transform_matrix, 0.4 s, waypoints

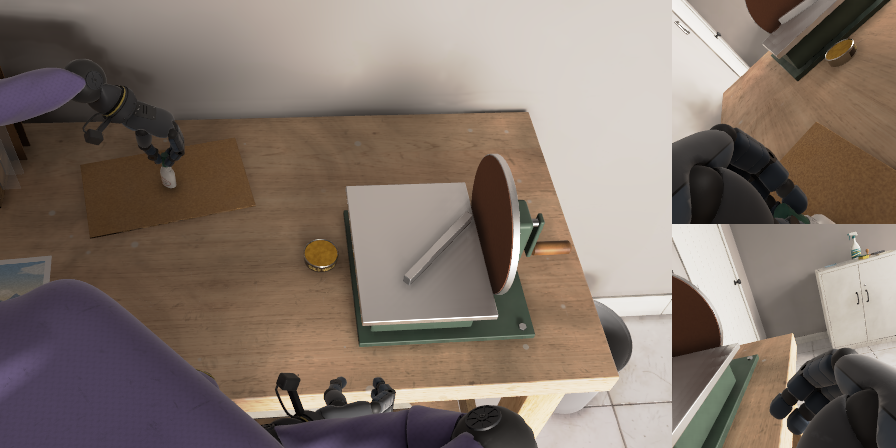R 425 -87 85, 71 42 -57, 51 -86 0, 37, tips 17 14 106, 26 66 107, 7 66 107. L 544 462 82, 3 -3 -100, -75 66 -5, 2, tips 17 -30 106, 26 -48 106, 7 -48 106. Camera -9 -339 1104, 50 36 -79, 64 -76 5
right matrix: 0.487 0.508 0.711 0.425 0.291 -0.862 0.416 -0.087 0.824 0.004 -0.567 0.085; gripper: 0.037; thumb: 0.017 0.014 0.106; index: 0.026 0.066 0.107; middle: 0.007 0.066 0.107
left matrix: -0.666 -0.745 0.032 0.544 -0.746 0.665 -0.032 0.462 0.002 -0.045 -0.999 0.082; gripper: 0.002; thumb: 0.017 -0.030 0.106; index: 0.026 -0.048 0.106; middle: 0.007 -0.048 0.106

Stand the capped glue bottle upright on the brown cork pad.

left matrix: -0.668 -0.744 0.033 0.544 -0.745 0.667 -0.030 0.462 0.000 -0.045 -0.999 0.075; gripper: 0.000; thumb: 0.017 -0.044 0.101; index: 0.026 -0.039 0.102; middle: 0.007 -0.043 0.104
